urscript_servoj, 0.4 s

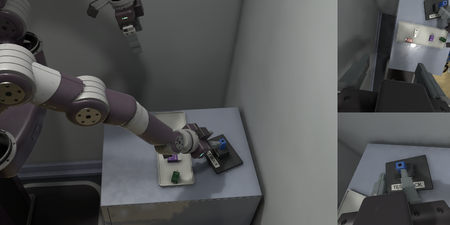R joints -9 47 69 29 122 25 -127, 626 -17 91, 64 46 -62, 44 -88 -20, 30. L joints 0 -1 18 119 -1 29 1, 407 189 335, 25 0 -97, 0 -100 0, 94. Torso joints 710. Base. Camera 438 -692 1006, 5 66 -75, 100 -6 1
servoj([-0.1609, 0.8172, 1.2082, 0.5019, 2.1303, 0.4299, -2.2186]) # right
rq_move(173) # right
servoj([-0.0016, -0.0165, 0.3121, 2.0825, -0.0098, 0.5088, 0.0117]) # left
rq_move(0) # left
set_torso([0.710])
set_base([0.000, 0.000, 0.0000])

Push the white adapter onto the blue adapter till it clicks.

servoj([-0.1279, 0.8494, 0.8789, 0.8545, 1.6233, 0.5648, -1.7034]) # right
servoj([-0.0020, -0.0165, 0.3122, 2.0826, -0.0117, 0.5087, 0.0136]) # left
set_base([0.000, 0.000, -0.0001])
